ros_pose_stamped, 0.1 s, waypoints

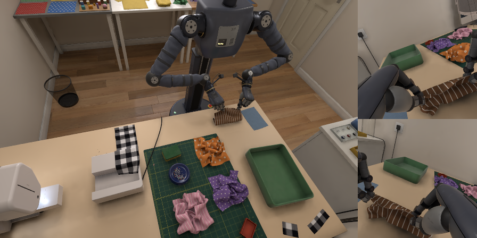R 377 -45 826, 34 38 -86, 93 -1 36, 0, tips 14 39 125, 18 51 126, 7 45 63, -10 43 56, -22 42 50. L 385 74 823, 32 -40 -86, -93 4 -36, 0, tips 15 -41 126, 17 -54 126, 7 -45 63, -10 -43 56, -22 -42 51. Base. Camera 954 -574 1677, -54 23 -81, 28 96 8
right_pose: {position: {x: 0.3771, y: -0.0454, z: 0.8265}, orientation: {x: -0.661, y: -0.703, z: -0.262, w: 0.007}}
right_gripper: {position: 0.0000}
right_thumb: {thumb_x: 0.0141, thumb_y: 0.0394, thumb_z: 0.1248}
right_index: {index_x: 0.0182, index_y: 0.0506, index_z: 0.1255}
right_middle: {middle_x: 0.0065, middle_y: 0.0448, middle_z: 0.0628}
right_ring: {ring_x: -0.0100, ring_y: 0.0433, ring_z: 0.0556}
right_little: {little_x: -0.0218, little_y: 0.0418, little_z: 0.0505}
left_pose: {position: {x: 0.3848, y: 0.0741, z: 0.8233}, orientation: {x: 0.640, y: -0.723, z: 0.262, w: 0.013}}
left_gripper: {position: 0.0000}
left_thumb: {thumb_x: 0.0148, thumb_y: -0.0409, thumb_z: 0.1258}
left_index: {index_x: 0.0171, index_y: -0.0536, index_z: 0.1263}
left_middle: {middle_x: 0.0065, middle_y: -0.0449, middle_z: 0.0628}
left_ring: {ring_x: -0.0100, ring_y: -0.0431, ring_z: 0.0557}
left_little: {little_x: -0.0219, little_y: -0.0418, little_z: 0.0508}
base: {forward: 0.0000, left: 0.0000, turn_left: 0.000}

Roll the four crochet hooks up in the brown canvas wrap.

right_pose: {position: {x: 0.3659, y: -0.0448, z: 0.8130}, orientation: {x: -0.659, y: -0.703, z: -0.267, w: 0.001}}
right_thumb: {thumb_x: 0.0167, thumb_y: 0.0596, thumb_z: 0.1171}
right_index: {index_x: 0.0198, index_y: 0.0323, index_z: 0.1176}
right_middle: {middle_x: 0.0066, middle_y: 0.0446, middle_z: 0.0630}
right_ring: {ring_x: -0.0101, ring_y: 0.0435, ring_z: 0.0555}
right_little: {little_x: -0.0211, little_y: 0.0410, little_z: 0.0511}
left_pose: {position: {x: 0.3744, y: 0.0743, z: 0.8107}, orientation: {x: 0.638, y: -0.723, z: 0.267, w: 0.008}}
left_thumb: {thumb_x: 0.0169, thumb_y: -0.0638, thumb_z: 0.1169}
left_index: {index_x: 0.0201, index_y: -0.0314, index_z: 0.1169}
left_middle: {middle_x: 0.0065, middle_y: -0.0447, middle_z: 0.0629}
left_ring: {ring_x: -0.0104, ring_y: -0.0427, ring_z: 0.0557}
left_little: {little_x: -0.0214, little_y: -0.0417, little_z: 0.0510}
base: {forward: 0.0000, left: 0.0000, turn_left: 0.001}
